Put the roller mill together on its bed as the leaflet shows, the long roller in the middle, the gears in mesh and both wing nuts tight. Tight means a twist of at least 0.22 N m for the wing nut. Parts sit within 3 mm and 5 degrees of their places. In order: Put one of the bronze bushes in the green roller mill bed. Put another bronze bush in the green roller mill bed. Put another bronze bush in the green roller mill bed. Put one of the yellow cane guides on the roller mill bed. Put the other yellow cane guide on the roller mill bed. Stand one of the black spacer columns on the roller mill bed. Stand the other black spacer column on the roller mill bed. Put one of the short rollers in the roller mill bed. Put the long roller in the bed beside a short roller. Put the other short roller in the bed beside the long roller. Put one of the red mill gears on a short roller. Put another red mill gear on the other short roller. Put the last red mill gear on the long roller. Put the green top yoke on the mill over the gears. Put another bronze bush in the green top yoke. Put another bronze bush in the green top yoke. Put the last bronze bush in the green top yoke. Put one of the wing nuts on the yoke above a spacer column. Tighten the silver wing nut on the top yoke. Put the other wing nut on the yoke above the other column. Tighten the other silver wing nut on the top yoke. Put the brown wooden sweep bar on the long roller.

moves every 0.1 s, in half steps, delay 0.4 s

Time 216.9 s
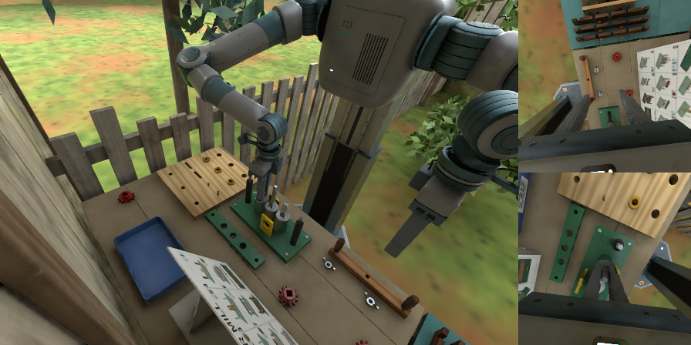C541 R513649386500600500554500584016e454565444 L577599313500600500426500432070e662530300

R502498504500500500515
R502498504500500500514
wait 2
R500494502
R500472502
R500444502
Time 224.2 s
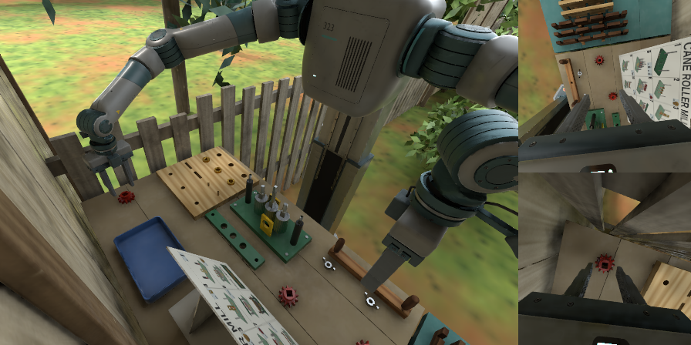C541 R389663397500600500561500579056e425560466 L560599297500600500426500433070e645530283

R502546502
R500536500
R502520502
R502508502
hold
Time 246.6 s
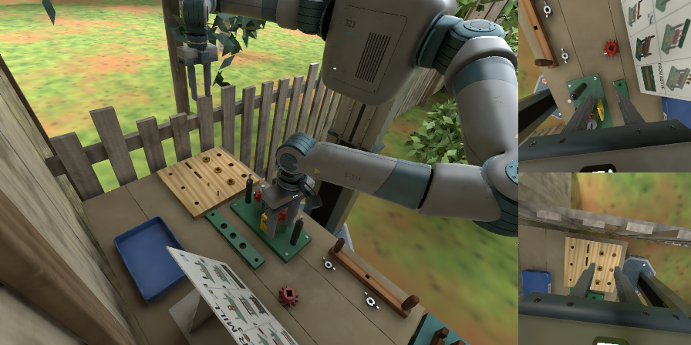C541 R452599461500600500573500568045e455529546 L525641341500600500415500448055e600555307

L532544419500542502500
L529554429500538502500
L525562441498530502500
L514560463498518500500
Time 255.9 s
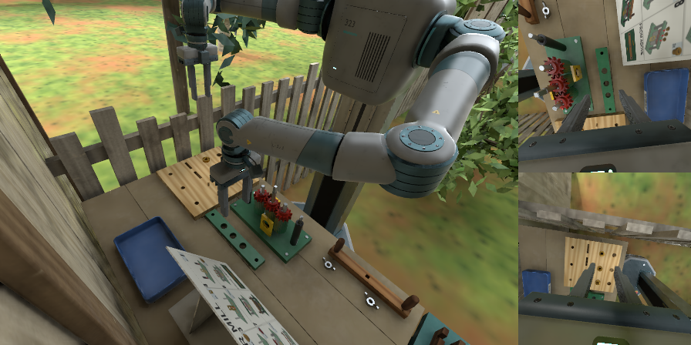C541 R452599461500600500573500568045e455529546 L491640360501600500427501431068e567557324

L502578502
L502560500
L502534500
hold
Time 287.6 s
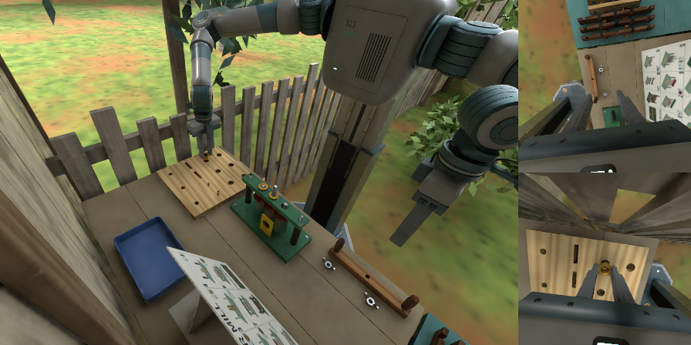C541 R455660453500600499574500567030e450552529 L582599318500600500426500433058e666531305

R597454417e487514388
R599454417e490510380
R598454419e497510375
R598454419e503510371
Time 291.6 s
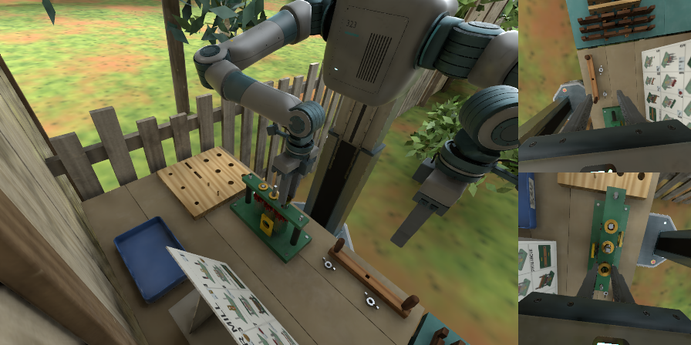C541 R530632367500600500574500568030e471559428 L582599318500600500426500433058e666530305

R500512504
R500512504
R500512504
R500510502
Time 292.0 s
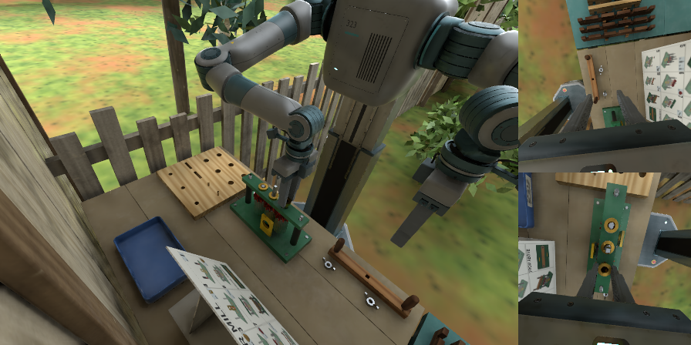C541 R530634367500600500574500568030e471561429 L582599318500600500426500433058e666531305

R500512502
R500510502
R500506504
hold
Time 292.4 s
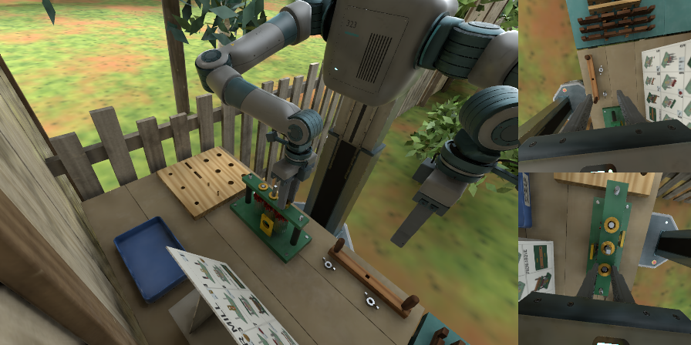C541 R530637367500600500574500568030e471562429 L582599318500600500426500433058e666531305

hold
R498502504500500500515
hold
hold
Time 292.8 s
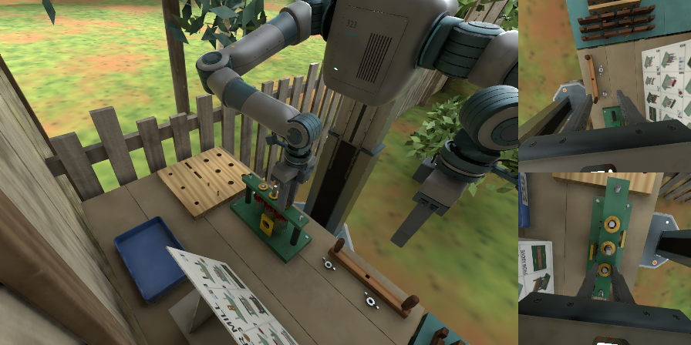C541 R530638367500600500574500568030e472563429 L582599318500600500426500433058e666530305

hold
R502488502 L506504501500500500475
R502464504 L519524494
R497438508 L532550486500502500500
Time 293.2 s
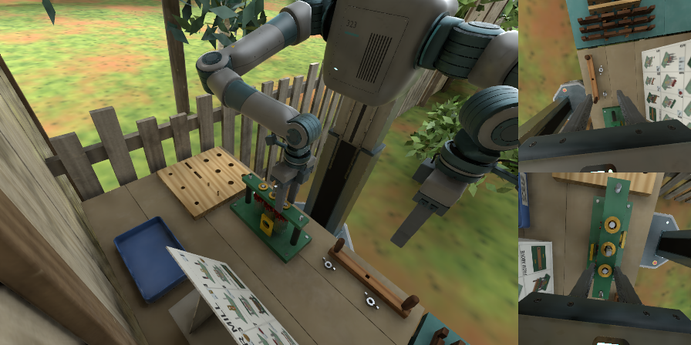C541 R530639367500600500574500568045e472563429 L582599318500600500426500433058e666531305

R483414522e473444507 L543576481
R467408542 L545594481500504500500
R448422566 L536602484
R432444584 L525602489
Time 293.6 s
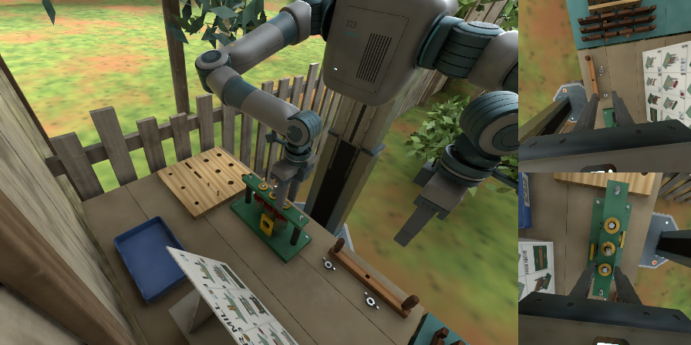C541 R529634368500600500574500568045e471560429 L585603316500600500426500433033e669532306

R422460595 L515600496
R420468599 L508598499
R420470599 L504596500e483524494
R420472599 L504596500
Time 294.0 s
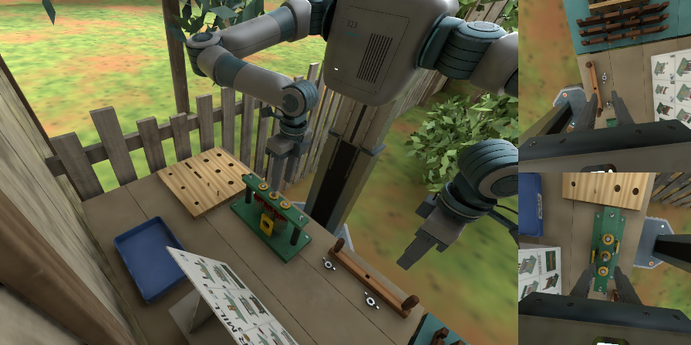C541 R521620377500600499574501568045e461551438 L591621313500600500425501434033e674537309

R420472599 L502594502
R422472599 L502594502
R422472599 L500594504
R420472597e477468626 L500590504
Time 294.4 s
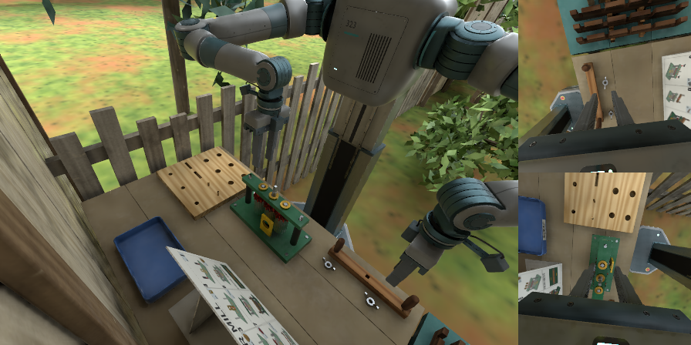C541 R509615393500600499574501568045e452548453 L592637312501600500425501434033e673541308

R420472597e482466633 L500576502
R420472597 L502556502
R422472599 L502532502
R422472599
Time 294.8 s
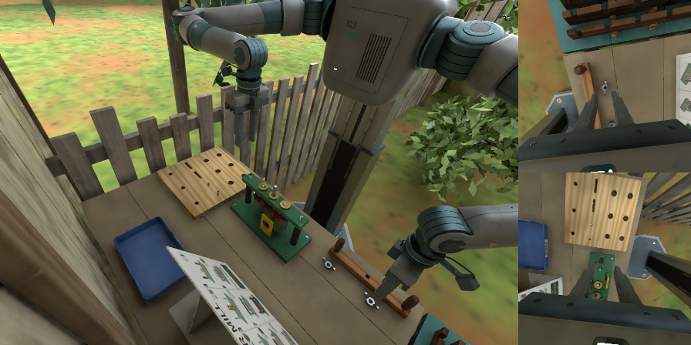C541 R492609412500600499574500568045e443542482 L592657312501600500425501434033e667549307

R420472599
R420472599
R420472597
R422472595e535474615
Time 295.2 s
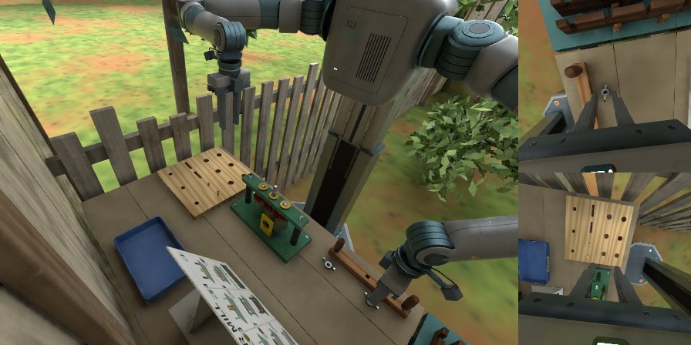C541 R480605427500600499574500568045e443538502 L593665312501600500425500434033e664552307

R424472594
R429478586
R448494566
R467508542
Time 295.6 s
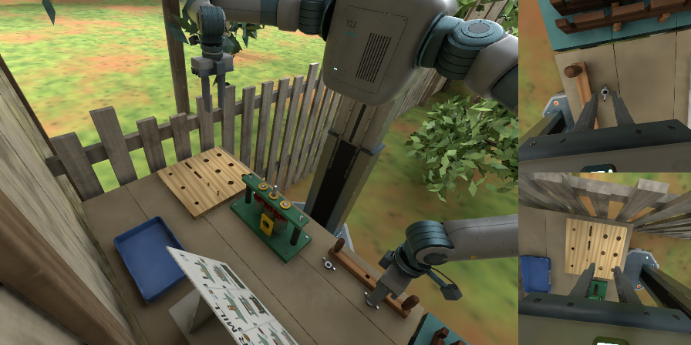C541 R463599447500600499574500568045e449533532 L592665312500600500425500434033e664552307

R486510518
hold
R502500502
hold
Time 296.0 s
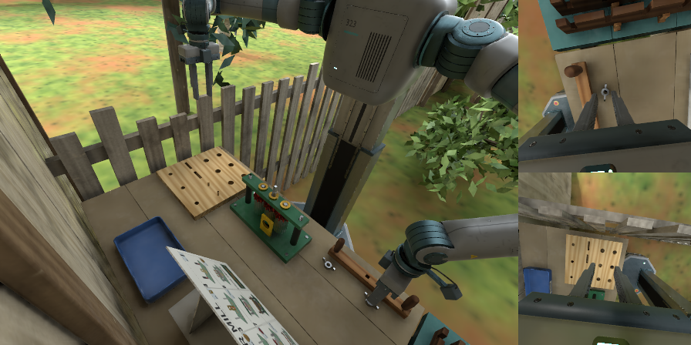C541 R453598460501600499574500568045e455531545 L592665312500600500425500434033e664552307

hold
hold
hold
R502498498
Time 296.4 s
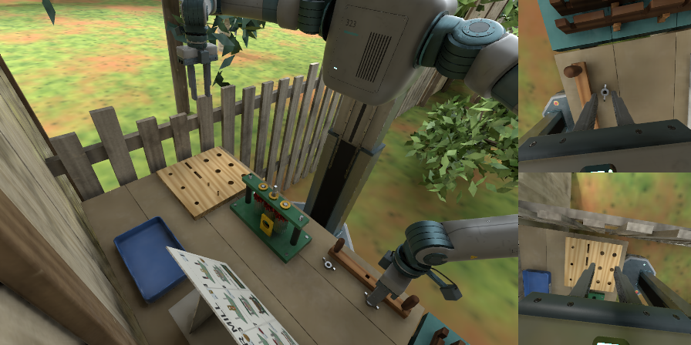C541 R452599460500600500574500568045e455531546 L592665312500600500425500434033e664552307

hold
R504498498
hold
hold
hold
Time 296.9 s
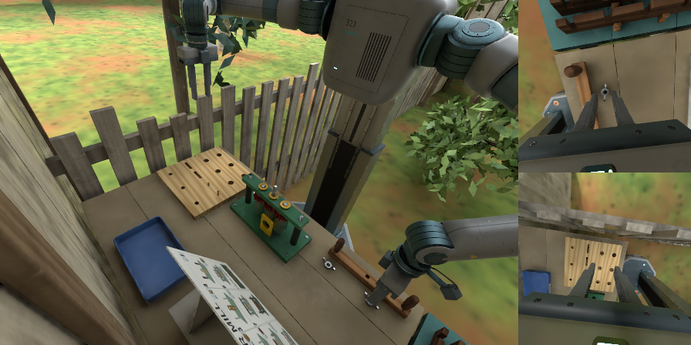C541 R452599460500600500574500568045e455531546 L592665312500600500425500434033e664552307

L500524502
L500546500500502502500
L502556500
L500544500
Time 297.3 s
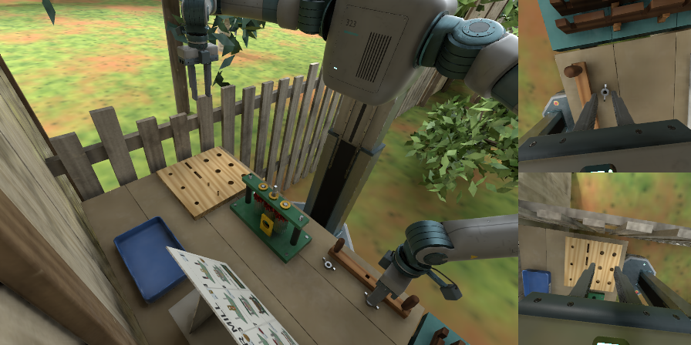C541 R453599460500600500574500568045e455531546 L592665312500600500425500434033e664552307

L502526502500500500500
hold
hold
L500498500500500500467
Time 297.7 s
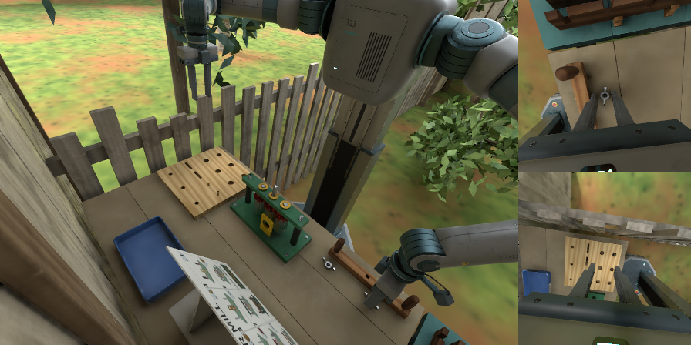C541 R452599460500600500574500568045e455531546 L592673312500600500424500435033e662556308

L500498500
hold
hold
L502494502
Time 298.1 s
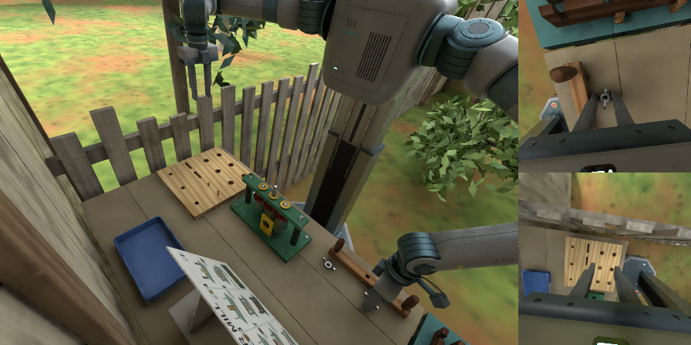C541 R453599460500600500574500568045e455531546 L592675312500600500424500435031e661557308

L497474506
L489452511
L466436530
L444430550
R500500502 L428432564500502500500
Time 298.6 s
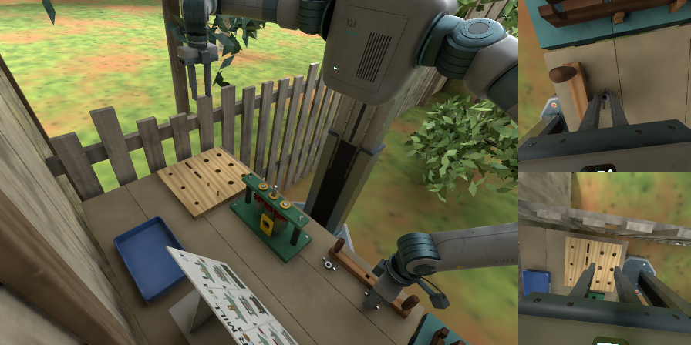C541 R452599460500600500574500568045e455531546 L592675312500600500424500435020e661557308

R500500502 L421432567e434500482
L419432569500502500500e426498481
L419432569500502500500
L421432567
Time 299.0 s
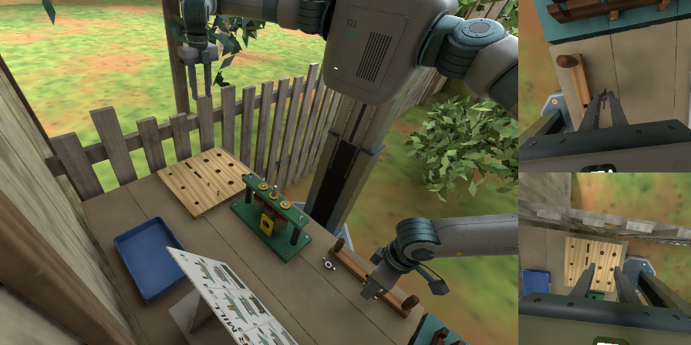C541 R453598460500600500574500568045e455531546 L587665317500600500424500435020e660555307

L421434567500502500500
L421432567
L421432569502502500500
L421432569502502500500
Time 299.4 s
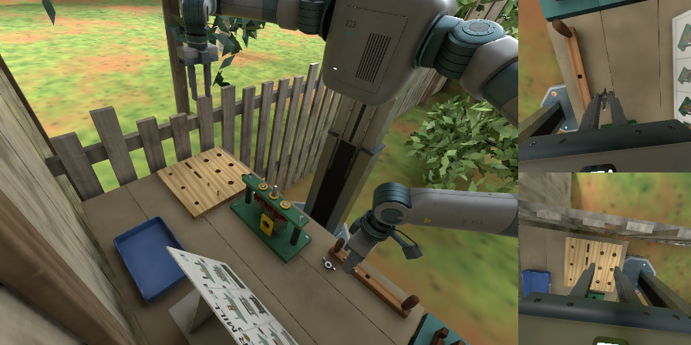C541 R452599460500600500574500568045e455531546 L570651330500600500423499436020e644555303

L421434567500502500500e389484501
L426440566500502500500
L433452558500502500500
L455482541
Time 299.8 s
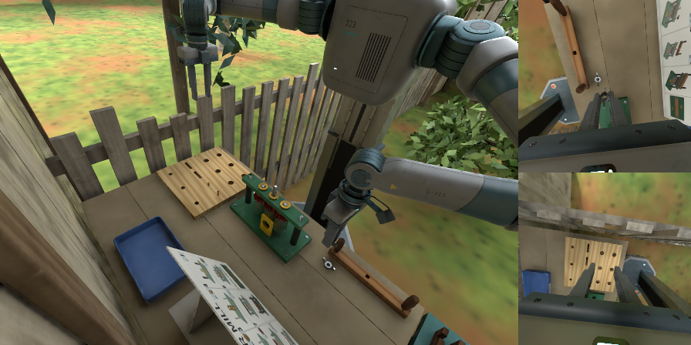C541 R452599460500600500574500568045e455531546 L558641341500600500423500436020e631555302

L478510519
L497518506
hold
hold
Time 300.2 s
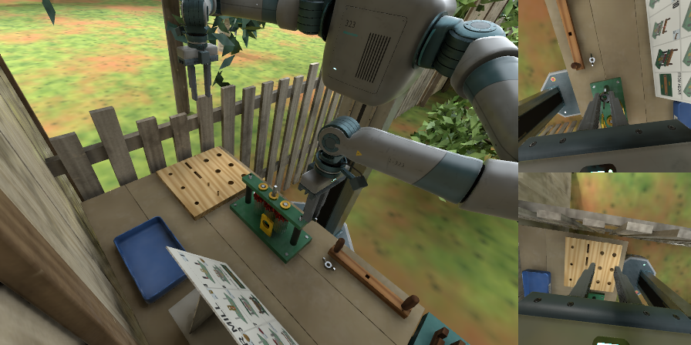C541 R452599460500600500574500568045e455531546 L542629354500600500422500437020e609552304

hold
hold
hold
hold
